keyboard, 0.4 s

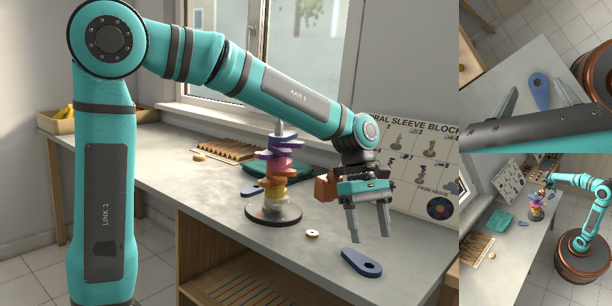R 323 382 703, 15 91 -38, -92 -1 -39, 73. Base. Camera 467, 1 28 96, 100 -3 0

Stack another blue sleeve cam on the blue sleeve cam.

> f12 s2 q1
